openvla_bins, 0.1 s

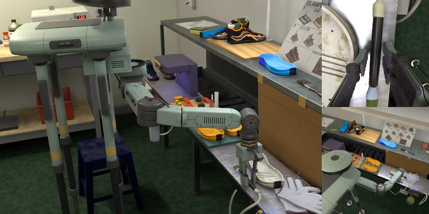R 337 276 1476, 8 94 33, -95 17 -26, 25. Base. Camera 859, -5 -92 -38

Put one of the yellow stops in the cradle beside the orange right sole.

128 128 128 128 128 128 53 128 128 128
